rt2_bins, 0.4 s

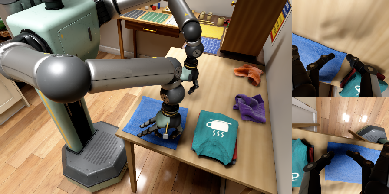R 573 -116 895, 0 0 -100, -96 -27 0, 29, tips 0 -25 145, 23 103 128, 0 22 146, -23 101 131. L 574 175 893, 0 -5 -100, 94 34 -2, 30, tips 0 25 145, 23 -102 129, 0 -23 146, -23 -103 129. Base. Camera 659 -524 1508, -28 66 -70, 92 40 1

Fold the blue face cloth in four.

0 139 141 105 128 129 89 194 128 128 128 128 128 128 128 128 128 128 128 128 134 95 109 137 129 80 194 128 128 128 128 128 128 128 128 128 128 128 128 128 128 128
